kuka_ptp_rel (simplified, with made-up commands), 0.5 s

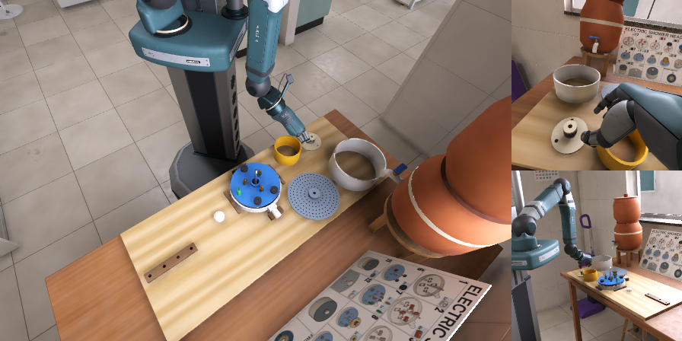R joints -73 54 130 -52 47, 164 465 94, -33 42 -84, 79 61 0, 26, tips 15 18 124, 15 75 126, 6 43 75. Torso joints 728. Base. Camera 732 419 748, -51 -10 -86, -23 97 2

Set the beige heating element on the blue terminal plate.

PTP_REL {A1 -0.28, A2 0.69, A3 -0.47, A4 -0.28, A5 0.47}
GRIP(25.6)
